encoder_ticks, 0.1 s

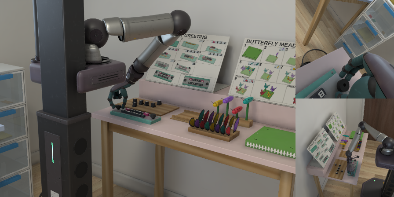R joints 34 84 52 105 -45 34 -83, 383 159 37, 2 0 -100, -43 90 -1, 29, tips 15 25 124, 23 69 125, 6 69 125, -10 40 66, -21 39 60. Torso joints 770. Base. Camera -999 -1054 589, 77 58 -27, 60 -80 2
2434,3000,2638,3243,1530,2430,1109,29,15,25,124,23,69,125,6,69,125,-10,40,66,-21,39,60,770,0,0,2048

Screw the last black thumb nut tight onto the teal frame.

2387,3041,2688,3153,1527,2643,922,19,15,29,124,23,64,125,6,64,125,-10,40,66,-21,39,60,770,0,0,2048
